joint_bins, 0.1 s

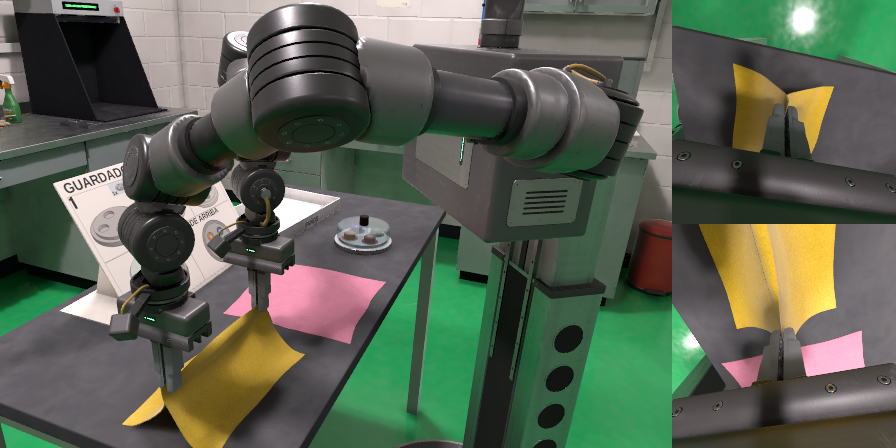R joints 98 -5 -112 96 -67 5 137, 449 20 88, 0 0 -100, 80 -60 0, 2. L joints 103 17 -129 84 -56 16 -150, 587 203 87, 0 0 -100, 80 -61 0, 2. Torso joints 737. Base. Camera 520 800 532, -23 -90 -36, -97 24 3

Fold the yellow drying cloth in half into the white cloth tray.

135 138 128 130 128 135 102 2 133 127 135 133 121 129 150 0 128 128 128 128
